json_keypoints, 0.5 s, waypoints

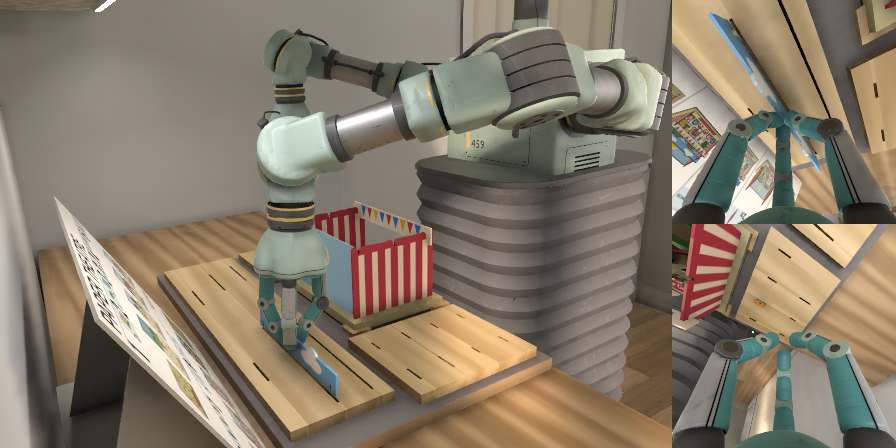R 417 -234 191, 0 0 -100, 1 -100 0, 15, tips 0 -16 147, 13 8 147, -13 7 147. L 618 148 69, 6 0 -100, -100 0 -6, 0, tips 0 9 147, 6 -5 146, -6 -5 146. Base. Camera 878 736 408, -47 -83 -28, -86 50 -4
{"right": {"points": [416.5, -234.2, 311.2, 416.4, -216.2, 191.3, 416.8, -251.2, 191.2], "thumb": [0.0, -15.5, 146.6], "index": [13.4, 8.0, 146.9], "middle": [-13.5, 7.5, 146.6]}, "left": {"points": [610.7, 147.6, 188.4, 608.3, 147.9, 68.0, 628.5, 147.9, 69.3], "thumb": [0.0, 8.8, 146.7], "index": [6.0, -4.9, 146.0], "middle": [-6.1, -4.9, 146.4]}, "base": [0.0, 0.0, 0.000]}

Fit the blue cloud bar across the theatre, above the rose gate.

{"right": {"points": [416.7, -234.1, 311.1, 416.6, -216.3, 191.2, 417.0, -251.2, 191.1], "thumb": [0.0, -15.4, 146.6], "index": [13.7, 8.1, 147.0], "middle": [-13.6, 7.5, 146.6]}, "left": {"points": [590.2, 131.4, 261.2, 586.6, 131.1, 140.8, 606.7, 131.2, 141.9], "thumb": [0.0, -4.7, 139.1], "index": [-7.8, 5.6, 135.9], "middle": [7.8, 5.9, 136.3]}, "base": [0.0, -0.1, 0.000]}
